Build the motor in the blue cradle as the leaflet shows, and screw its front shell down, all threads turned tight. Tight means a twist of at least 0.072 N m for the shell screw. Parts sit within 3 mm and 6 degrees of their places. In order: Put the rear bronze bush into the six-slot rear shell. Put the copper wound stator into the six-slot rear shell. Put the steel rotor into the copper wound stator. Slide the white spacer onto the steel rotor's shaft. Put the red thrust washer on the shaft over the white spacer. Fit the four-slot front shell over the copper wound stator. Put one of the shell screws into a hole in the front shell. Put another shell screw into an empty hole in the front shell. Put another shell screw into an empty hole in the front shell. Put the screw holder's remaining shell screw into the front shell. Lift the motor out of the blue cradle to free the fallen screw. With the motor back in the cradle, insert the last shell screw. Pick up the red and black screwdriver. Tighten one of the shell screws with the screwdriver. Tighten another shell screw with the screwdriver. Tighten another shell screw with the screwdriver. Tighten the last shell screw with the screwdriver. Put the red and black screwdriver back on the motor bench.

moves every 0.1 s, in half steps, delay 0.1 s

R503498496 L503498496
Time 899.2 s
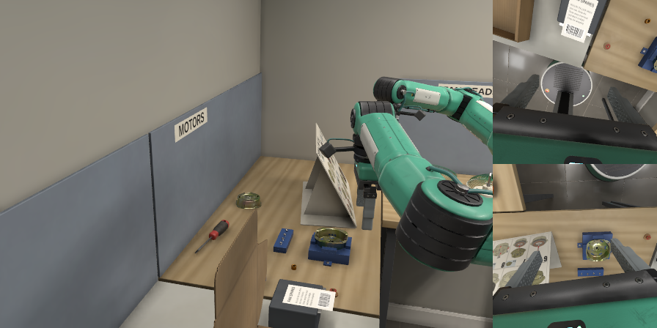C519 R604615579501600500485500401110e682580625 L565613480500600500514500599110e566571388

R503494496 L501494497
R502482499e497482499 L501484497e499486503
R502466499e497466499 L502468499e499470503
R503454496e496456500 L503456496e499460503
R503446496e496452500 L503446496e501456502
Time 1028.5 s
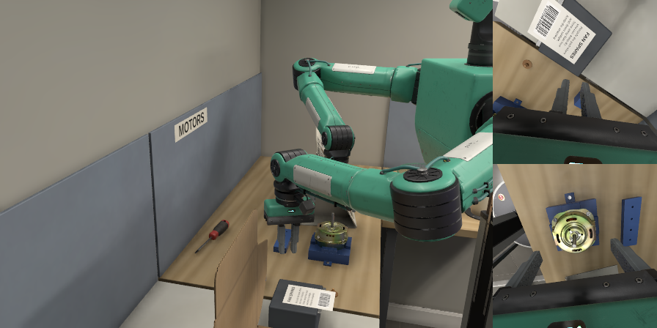C519 R567647567501600500404500528110e557559653 L527644497500600499401500485018e572577418

R503548501498500501500 L503500501
R502552499
R503554501
R503552501e498532488
R503544501e498524486
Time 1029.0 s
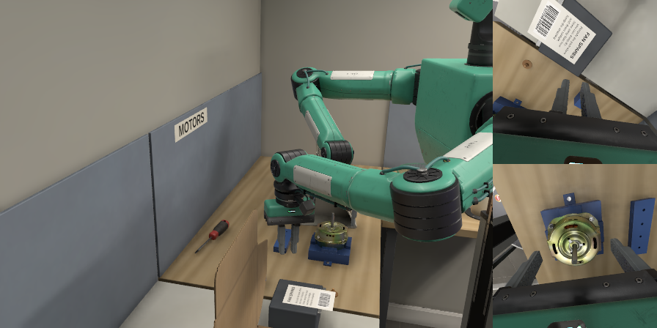C519 R567660566500600500404501528110e556569651 L527644497500600499401500485018e572577418

R502534499
R503518501
hold
hold
hold
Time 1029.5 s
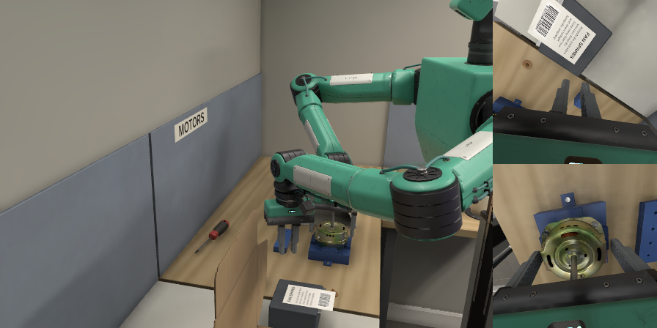C519 R567668567500600500404501528110e556573650 L527644497500600499401500485018e572576418

R502500499
R502504499
R503508501
R503508501
R503508501
R502508499
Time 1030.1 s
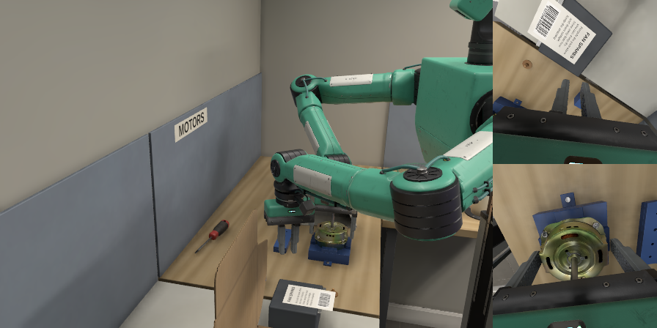C519 R567670567500600500404500528110e556574649 L527644497500600499401500485018e572576418

R502506499
hold
hold
R503498501500500500460
R501498502500500500460
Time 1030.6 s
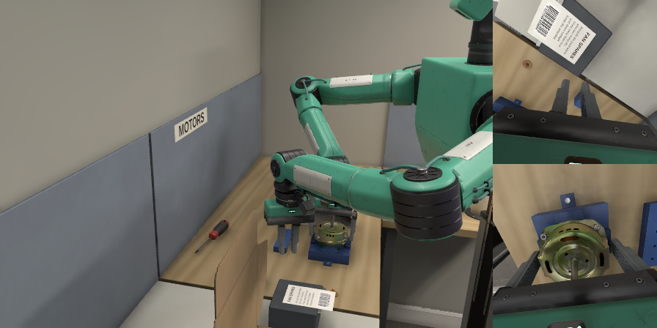C519 R567671566500600500404501528110e556575649 L527644497500600499401500485018e572576418

R501498502500500500460
R501498502501500502490
R501498502501500502490
R501498502500500500490
hold
hold
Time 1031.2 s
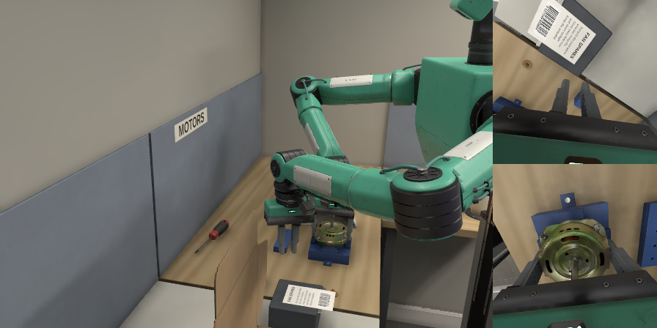C519 R567671566501600500404501528094e556575649 L527644497500600499401500485018e572576418

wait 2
R503496501
R503492501
R503488501
R501486502
hold
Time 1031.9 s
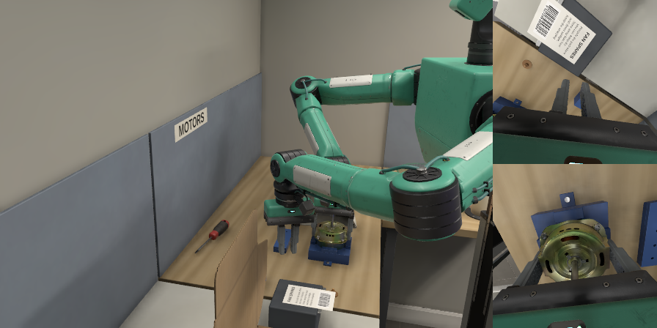C519 R567671567501600500404501528094e556575649 L527644497500600499401500485018e572576418

hold
hold
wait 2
R502484499
R502476499
R503470501
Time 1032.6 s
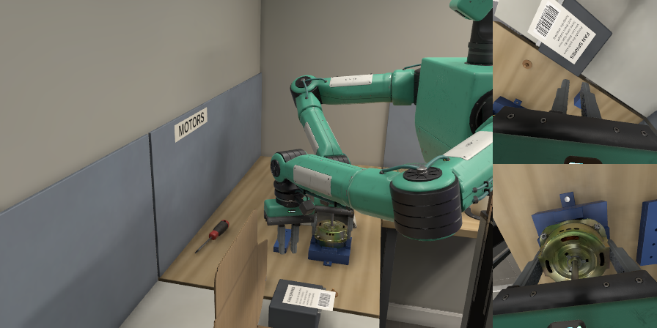C519 R567669567501600500404501528094e556574650 L527644497500600499401500485018e572576418

R503468501
R503460501
R504458501
R502462499
R503464501e500474500
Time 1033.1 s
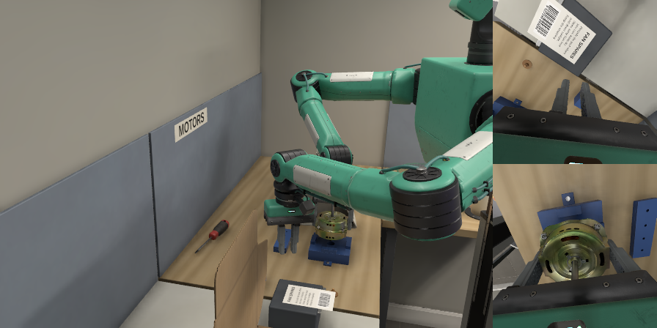C519 R567661567500600500404501528094e556569651 L527644498500600499401500485018e572576418

R503454501e501466502
R501446502
R490448507
R480458515
R464472526
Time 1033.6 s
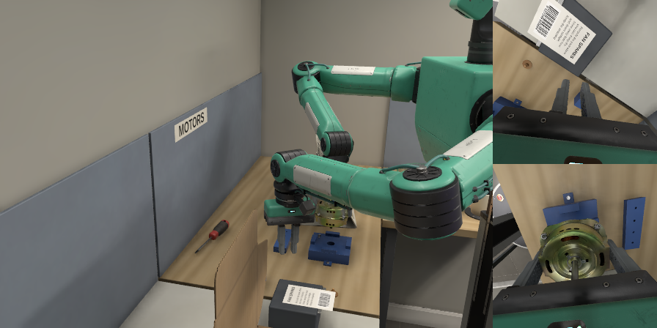C519 R566651567501600500404501528094e557562653 L527644497500600499401500485018e572576418

R450484535
R442490537
R439492538501500502500e517488528
R439492540e517486526
R439492540e516492524
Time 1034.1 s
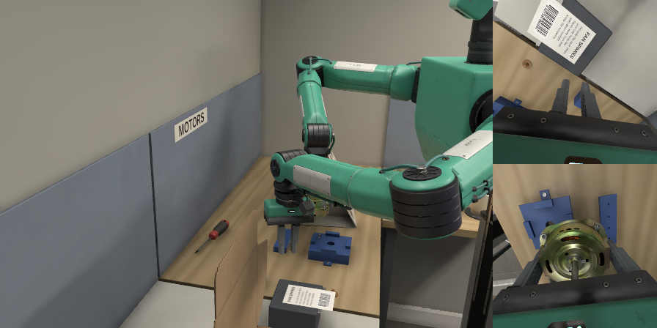C519 R552648576501600500404501528094e562558662 L527644498500600499401500485018e572576418

R442492541e515496522
R442492543e512498519 Le497502503
R445490547e515496520
R452490549e515498520 Le497498503
R458492553e518498524
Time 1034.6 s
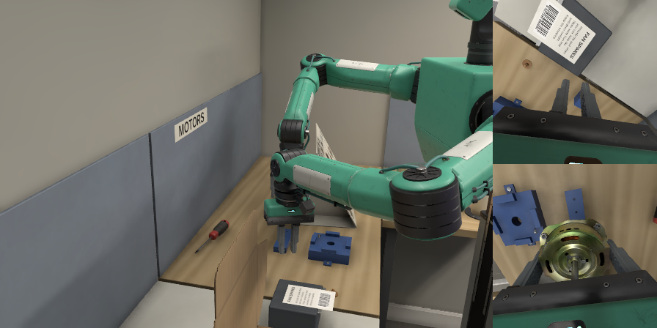C519 R535648588500600500404500528094e566557668 L526644498500600499401500485018e572576418

R461492556e517500522
R467492561e520500523
R472492565e523502526
R474490569e525500528
R475490569e525498526
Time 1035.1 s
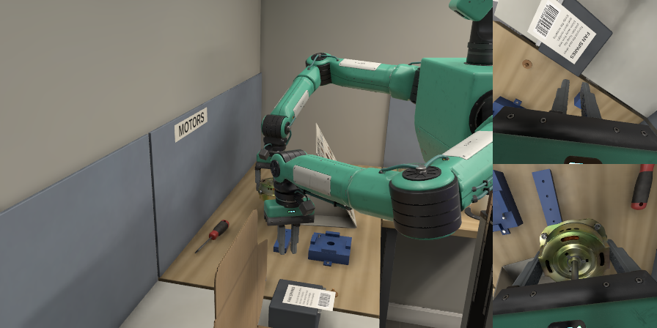C519 R524648606500600500404500528094e574557678 L526644498500600499401500485018e572576418

R477492568e522506522 L504498499
R477490566e521500521
R482492556e515502514
R486492542e512504511
R492488521e500498500
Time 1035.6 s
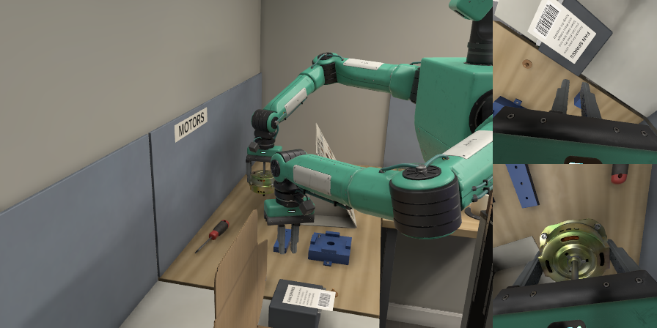C519 R518648623500600500404501528094e580558683 L527644498501600499401500485018e572576418

Re497498497
R501490497
hold
hold
hold
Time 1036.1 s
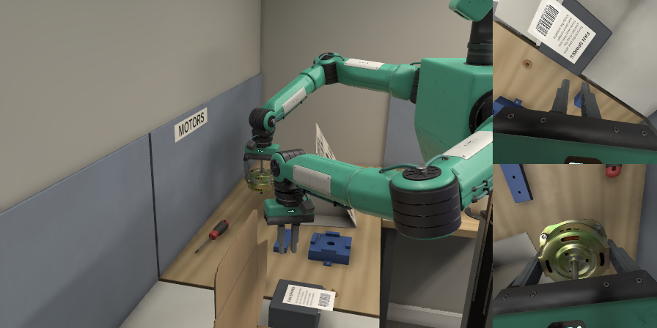C519 R516648626500600500404500528094e581558684 L527644498500600499401500485018e572576418

R503490497
R505490494
hold
hold
hold
L514504523500502500496
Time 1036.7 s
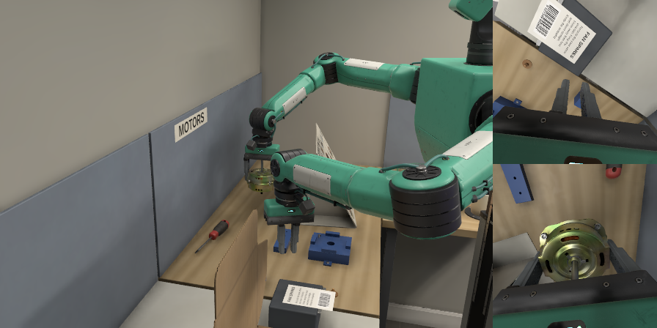C519 R516648625500600500404500528094e580558684 L527644498500600499401500485018e572576418

L526512550498506501500
L537518576498510501500
L541520590498512501500
L543522596498512501500
L545522595498512501500
